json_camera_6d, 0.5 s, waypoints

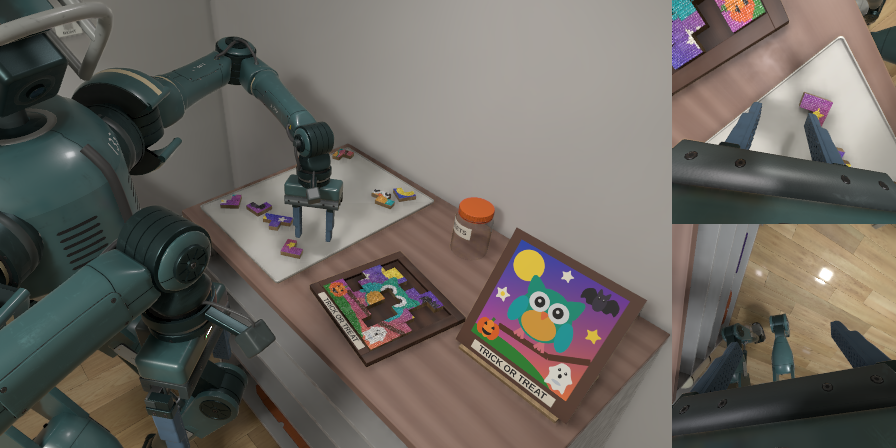R -148 185 585, -1 79 61, -20 60 -77, 110. L -47 19 1116, -3 86 51, -98 -13 17, 54. Base. Camera 756, 1 -79 -61
{"right": {"position": [-0.148, 0.185, 0.585], "rotation": [0.980, 0.128, -0.155, -0.201, 0.600, -0.774], "gripper": 0.110}, "left": {"position": [-0.047, 0.019, 1.116], "rotation": [-0.209, 0.498, -0.841, -0.978, -0.129, 0.166], "gripper": 0.054}, "base": [0.000, 0.000, 0.000]}

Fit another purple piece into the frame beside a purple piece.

{"right": {"position": [-0.148, 0.185, 0.585], "rotation": [0.980, 0.127, -0.156, -0.201, 0.599, -0.775], "gripper": 0.110}, "left": {"position": [-0.129, -0.043, 1.189], "rotation": [0.411, 0.378, -0.829, -0.908, 0.252, -0.335], "gripper": 0.054}, "base": [0.000, 0.000, 0.000]}
